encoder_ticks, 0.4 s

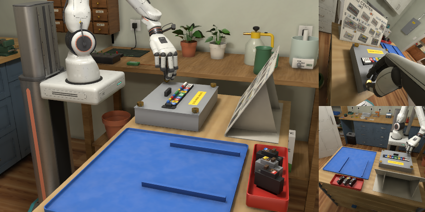R joints -45 -1 137 -65 64 105, 413 167 110, 0 -1 -100, 71 -70 0, 12, tips 21 50 176, 34 83 178, 8 83 178, -14 57 94, -30 56 85. Torso joints 578. Base. Camera 950 -1407 599, -32 87 -36, 94 34 -2
1534,2041,3609,1308,2777,3239,12,21,50,176,34,83,178,8,83,178,-14,57,94,-30,56,85,578,0,0,2048

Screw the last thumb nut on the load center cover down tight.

1530,2041,3610,1306,2781,3241,10,23,51,176,34,83,178,8,83,178,-14,57,94,-30,56,85,577,0,0,2048
